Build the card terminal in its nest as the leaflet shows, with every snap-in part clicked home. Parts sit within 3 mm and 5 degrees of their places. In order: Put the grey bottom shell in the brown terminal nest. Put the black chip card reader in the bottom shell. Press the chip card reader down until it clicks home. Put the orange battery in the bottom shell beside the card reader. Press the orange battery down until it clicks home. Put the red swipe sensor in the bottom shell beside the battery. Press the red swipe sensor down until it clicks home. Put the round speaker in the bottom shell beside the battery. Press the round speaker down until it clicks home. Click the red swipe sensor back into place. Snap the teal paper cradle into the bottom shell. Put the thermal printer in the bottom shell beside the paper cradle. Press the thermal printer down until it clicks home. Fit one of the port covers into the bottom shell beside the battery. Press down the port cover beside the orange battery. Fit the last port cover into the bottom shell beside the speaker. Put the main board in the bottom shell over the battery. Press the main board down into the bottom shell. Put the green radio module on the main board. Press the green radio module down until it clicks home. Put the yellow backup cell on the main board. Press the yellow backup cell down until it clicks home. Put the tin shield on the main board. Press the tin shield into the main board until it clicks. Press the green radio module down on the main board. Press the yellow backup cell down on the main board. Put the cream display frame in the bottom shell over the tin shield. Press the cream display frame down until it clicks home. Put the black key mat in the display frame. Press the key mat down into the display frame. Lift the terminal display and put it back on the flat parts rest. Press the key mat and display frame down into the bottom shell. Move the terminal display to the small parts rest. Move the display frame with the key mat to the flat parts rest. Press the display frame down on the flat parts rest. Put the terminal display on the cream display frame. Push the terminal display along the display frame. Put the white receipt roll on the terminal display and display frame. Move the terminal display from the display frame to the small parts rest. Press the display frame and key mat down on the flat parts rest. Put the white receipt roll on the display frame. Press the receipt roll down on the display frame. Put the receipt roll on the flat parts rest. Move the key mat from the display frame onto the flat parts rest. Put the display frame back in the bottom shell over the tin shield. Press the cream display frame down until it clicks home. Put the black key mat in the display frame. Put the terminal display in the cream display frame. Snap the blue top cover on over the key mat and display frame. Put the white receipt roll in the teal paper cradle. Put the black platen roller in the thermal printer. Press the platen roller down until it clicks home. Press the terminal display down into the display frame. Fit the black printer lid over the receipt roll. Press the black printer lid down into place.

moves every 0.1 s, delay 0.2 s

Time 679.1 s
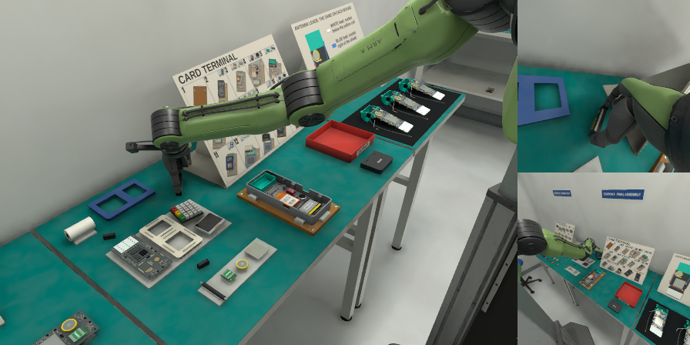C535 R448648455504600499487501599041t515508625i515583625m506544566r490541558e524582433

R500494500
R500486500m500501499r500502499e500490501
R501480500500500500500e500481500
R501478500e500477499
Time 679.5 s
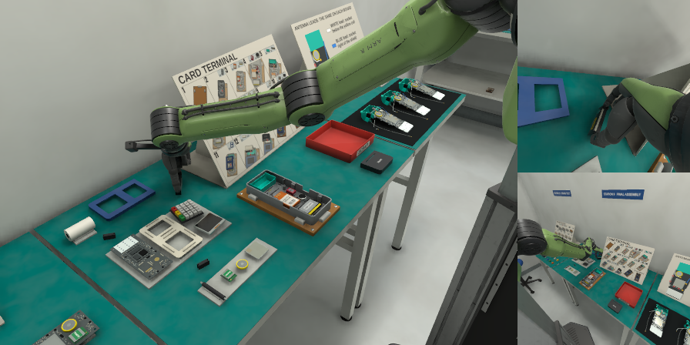C535 R448647455504600500487501599041t515508625i515583625m506544563r490542556e524582433

R502485500e500484499
R501493500
hold
hold
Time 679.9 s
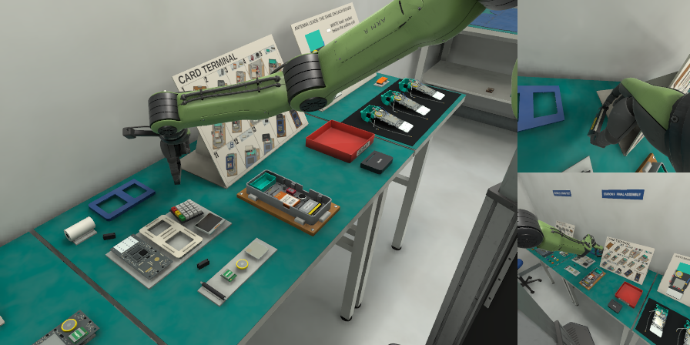C535 R448639455504600500487501599041t515508625i515583625m506545563r490543555e524574433

hold
hold
R500498499
R500494500e499494500
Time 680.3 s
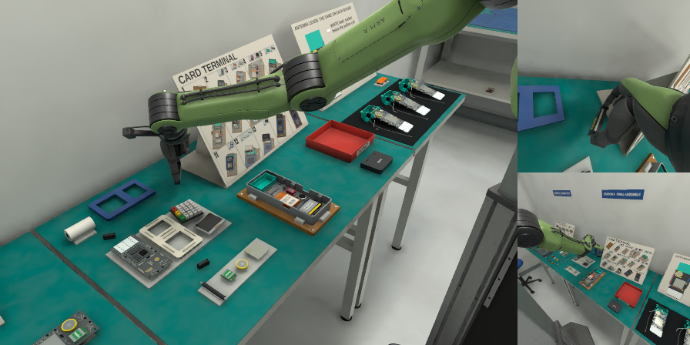C535 R448639455504600500487501599041t515508625i515583625m506545563r490543555e524574433

R500486500e499486500
R500478500e500479500
R501473500e500477501
R501471500e500476501
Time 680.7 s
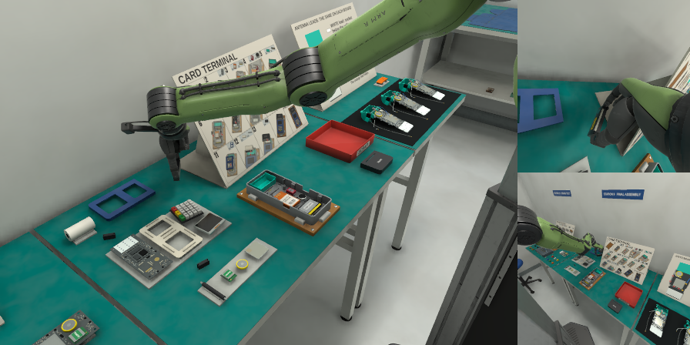C535 R448635455504600500487501599041t515508625i515583625m506545563r490543555e524571433

R501474500e500476500
R500480500e500477499
R500488500e499483498
hold
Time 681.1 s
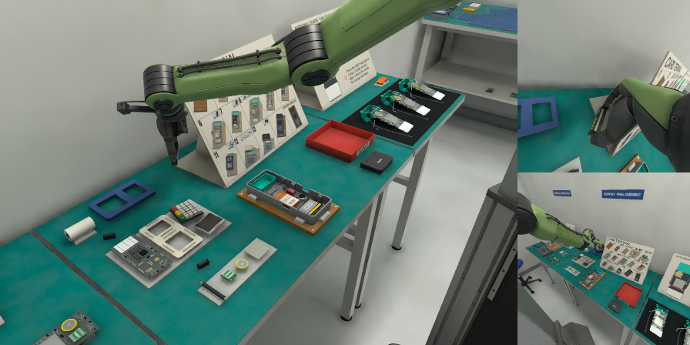C535 R448624455504600500487500599041t515508625i515583625m506545563r490543555e524561434

hold
hold
hold
hold
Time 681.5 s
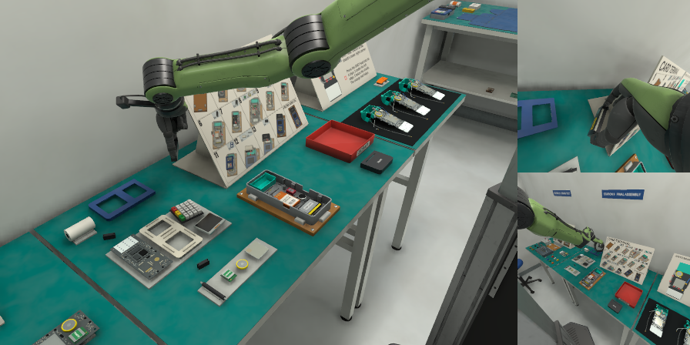C535 R448623455504600500487501599041t515508625i515583625m506545563r490543555e524557433

R499498501501497501500
R497498503502493502500
R495497505503488503500
R494496505504485503500
